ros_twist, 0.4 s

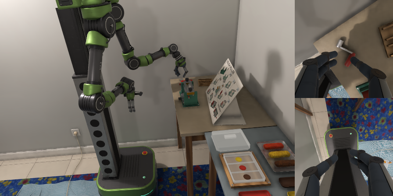R 145 -16 840, -1 -4 -100, 0 -100 4, 28, tips 0 -23 146, 12 22 147, -12 22 147. L 534 380 876, 1 14 -99, 81 -59 -7, 32, tips 0 25 146, 12 -24 147, -12 -24 146. Base. Camera 362 -1308 1659, -7 86 -50, 99 1 -12

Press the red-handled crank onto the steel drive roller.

right_twist: {linear: {x: 0.000, y: 0.000, z: 0.000}, angular: {x: 0.00, y: 0.00, z: 0.00}}
right_gripper: {position: 0.029}
right_thumb: {thumb_x: 0.000, thumb_y: 0.000, thumb_z: 0.000}
right_index: {index_x: 0.000, index_y: 0.000, index_z: 0.000}
right_middle: {middle_x: 0.000, middle_y: 0.000, middle_z: 0.000}
left_twist: {linear: {x: 0.002, y: 0.037, z: -0.025}, angular: {x: 0.00, y: 0.00, z: 0.00}}
left_gripper: {position: 0.032}
left_thumb: {thumb_x: 0.000, thumb_y: 0.000, thumb_z: 0.000}
left_index: {index_x: 0.000, index_y: 0.000, index_z: 0.000}
left_middle: {middle_x: 0.000, middle_y: 0.000, middle_z: 0.000}
cmd_vel: {linear: {x: 0.000, y: 0.000}, angular: {z: 0.000}}
